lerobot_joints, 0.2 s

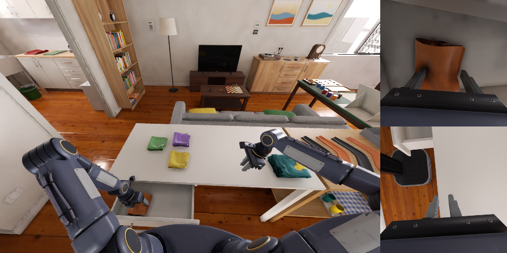R joints 62 47 77 105 -54 73 -59, 427 -256 1001, -1 24 -97, 100 1 0, 22. L joints 40 50 -1 120 -42 7 2, 300 316 752, 0 -22 -98, 1 -98 22, 80. Torso joints 574. Base. Camera 56 4 1596, 75 4 -66, 5 -100 0
{"right_j1.pos": 62.4, "right_j2.pos": 46.7, "right_j3.pos": 76.8, "right_j4.pos": 105.5, "right_j5.pos": -54.1, "right_j6.pos": 73.2, "right_j7.pos": -58.6, "right_grip.pos": 20, "left_j1.pos": 39.8, "left_j2.pos": 50.1, "left_j3.pos": -1.3, "left_j4.pos": 119.7, "left_j5.pos": -42.3, "left_j6.pos": 6.8, "left_j7.pos": 1.8, "left_grip.pos": 73, "t1.pos": 574.5, "forward.pos": 0.0, "left.pos": 0.0, "turn_left.pos": 0.0}

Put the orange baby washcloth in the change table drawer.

{"right_j1.pos": 62.4, "right_j2.pos": 46.7, "right_j3.pos": 76.8, "right_j4.pos": 105.5, "right_j5.pos": -54.1, "right_j6.pos": 73.3, "right_j7.pos": -58.6, "right_grip.pos": 20, "left_j1.pos": 41.7, "left_j2.pos": 50.0, "left_j3.pos": -0.1, "left_j4.pos": 119.0, "left_j5.pos": -42.6, "left_j6.pos": 7.9, "left_j7.pos": 0.8, "left_grip.pos": 73, "t1.pos": 574.4, "forward.pos": -0.1, "left.pos": -0.1, "turn_left.pos": 0.0}
